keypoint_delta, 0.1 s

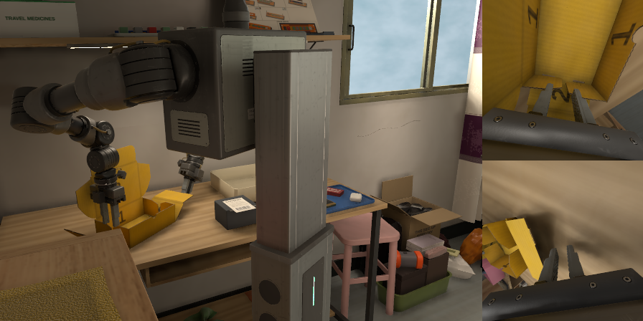R -242 554 1486, -27 84 -46, 42 54 73, 17. L -434 514 1155, 0 100 0, 86 0 -51, 36. Base. Camera 593, -1 27 96, 100 3 0

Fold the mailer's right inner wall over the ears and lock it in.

R483500500501500501501500501 L499509500505500499496500502 B500500500
